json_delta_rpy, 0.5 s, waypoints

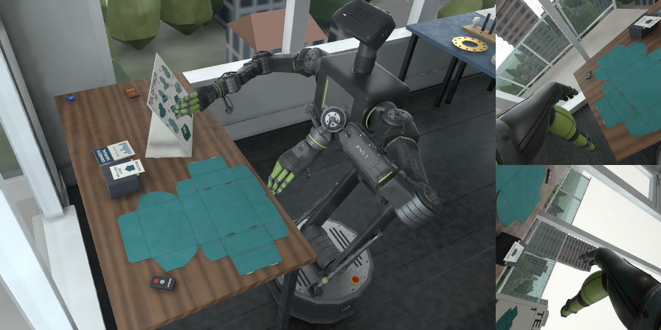R 575 -284 289, 93 -33 -17, 36 92 16, 96, tips 15 -12 123, 21 106 124, 4 106 125, -13 107 122, -28 104 102. L 409 243 328, 0 0 -100, -100 0 0, 96, tips 15 12 123, 21 -106 124, 4 -106 125, -13 -107 122, -28 -104 102. Base. Camera 884 956 1134, -32 -67 -66, -91 40 3

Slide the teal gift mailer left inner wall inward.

{"right": {"position": {"x": 0.0, "y": 13.0, "z": -133.7}, "rotation": {"roll": 28.5, "pitch": 37.3, "yaw": -13.1}, "thumb": {"thumb_x": -0.1, "thumb_y": 0.1, "thumb_z": 0.0}, "index": {"index_x": 0.0, "index_y": -0.1, "index_z": 0.0}, "middle": {"middle_x": 0.0, "middle_y": -0.1, "middle_z": 0.0}, "ring": {"ring_x": 0.0, "ring_y": -0.1, "ring_z": 0.0}, "little": {"little_x": 0.0, "little_y": -0.1, "little_z": 0.0}}, "left": {"position": {"x": 0.1, "y": 0.3, "z": 0.2}, "rotation": {"roll": -0.1, "pitch": -0.1, "yaw": 0.0}}}
